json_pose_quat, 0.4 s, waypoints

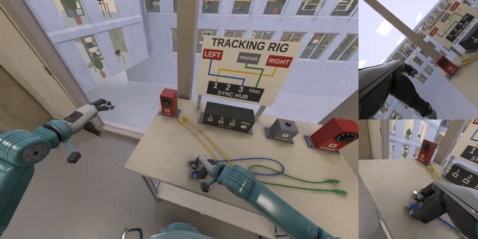R 347 -71 17, -4 37 -93, 99 10 0, 11, tips 15 32 124, 24 56 125, 7 60 124. L 468 287 218, 56 -10 -82, -76 32 -56, 96, tips 15 12 123, 21 -106 124, 4 -106 125. Base. Head 0 46. Camera 130 0 571, 70 0 -72, 0 -100 0
{"right": {"position": [0.347, -0.071, 0.017], "rotation": [0.143, -0.658, -0.729, -0.126], "gripper": 0.011, "thumb": [0.015, 0.032, 0.124], "index": [0.024, 0.056, 0.125], "middle": [0.007, 0.060, 0.124]}, "left": {"position": [0.468, 0.287, 0.218], "rotation": [0.214, -0.543, 0.784, -0.211], "gripper": 0.096, "thumb": [0.015, 0.012, 0.123], "index": [0.021, -0.106, 0.124], "middle": [0.004, -0.106, 0.125]}, "base": [0.000, 0.000, 0.000], "head": [0.001, 0.802]}

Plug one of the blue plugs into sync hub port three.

{"right": {"rotation": [0.144, -0.658, -0.729, -0.126], "gripper": 0.000, "thumb": [0.016, 0.040, 0.122], "index": [0.023, 0.049, 0.123], "middle": [0.006, 0.057, 0.123]}}
